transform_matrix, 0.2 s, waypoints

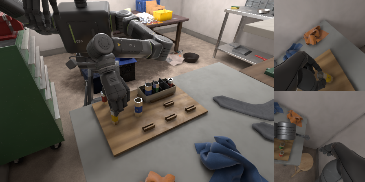R 436 -16 337, 0 0 -100, 100 0 0, 96, tips 15 -12 123, 21 106 124, 4 106 125, -13 107 122, -28 104 102. L 619 170 78, 0 0 -100, -91 -43 0, 10, tips 15 -27 125, 15 -62 126, 6 -44 74, -10 -40 66, -22 -39 60. Camera 1013 225 467, -79 5 -61, 8 100 -2
right matrix: -0.001 1.000 -0.002 0.436 1.000 0.001 -0.001 -0.016 -0.001 -0.002 -1.000 0.337; gripper: 0.096; thumb: 0.015 -0.012 0.123; index: 0.021 0.106 0.124; middle: 0.004 0.106 0.125; ring: -0.013 0.107 0.122; little: -0.028 0.104 0.102
left matrix: 0.425 -0.905 0.003 0.619 -0.905 -0.425 -0.004 0.170 0.005 -0.001 -1.000 0.078; gripper: 0.010; thumb: 0.015 -0.027 0.125; index: 0.015 -0.062 0.126; middle: 0.006 -0.044 0.074; ring: -0.010 -0.040 0.066; little: -0.022 -0.039 0.060

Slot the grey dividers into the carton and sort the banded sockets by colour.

right matrix: 0.000 1.000 -0.002 0.436 1.000 0.000 0.000 -0.016 0.000 -0.002 -1.000 0.337
left matrix: 0.425 -0.905 0.002 0.619 -0.905 -0.425 -0.004 0.170 0.004 -0.001 -1.000 0.080; gripper: 0.000; thumb: 0.016 -0.039 0.121; index: 0.017 -0.051 0.122; middle: 0.006 -0.044 0.071; ring: -0.010 -0.040 0.063; little: -0.021 -0.039 0.057
